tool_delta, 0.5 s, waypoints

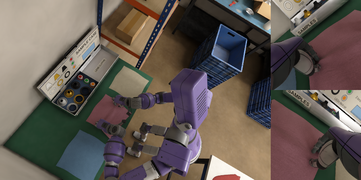R 152 1160 368, -1 100 0, -86 -1 50, 22, tips 16 27 124, 21 57 126, 4 70 125, -12 58 122. L 60 1161 206, 0 100 0, 86 0 -50, 9, tips 16 -40 122, 21 -66 124, 4 -62 124, -12 -63 122. Base. Camera 1175, 23 89 39, 97 -25 0

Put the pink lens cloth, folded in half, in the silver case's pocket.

R500499501500500500481t499505501i499496500m500495501r500496500 L500500501500500500491t501487496i499509498m500506499r500502500
